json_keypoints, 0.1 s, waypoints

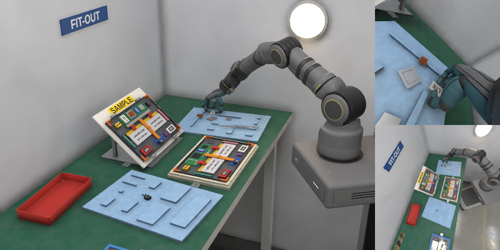R 359 -510 7, 4 6 -100, 82 -57 0, 9, tips 14 23 90, 15 54 91, 6 36 60. Base. Camera 716 1253 764, -13 -90 -41, -99 15 -3
{"arm": {"points": [354.9, -517.5, 126.6, 347.2, -501.8, 7.0, 371.2, -518.6, 6.8], "thumb": [14.3, 23.1, 90.1], "index": [14.9, 53.6, 91.3], "middle": [5.6, 36.4, 60.0]}, "base": [0.0, 0.0, 0.000]}

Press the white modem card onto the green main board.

{"arm": {"points": [355.8, -516.5, 135.9, 352.1, -502.9, 16.3, 368.5, -514.4, 16.2], "thumb": [15.1, 27.6, 89.2], "index": [15.0, 48.0, 89.5], "middle": [5.6, 36.4, 57.1]}, "base": [0.1, 0.1, 0.000]}
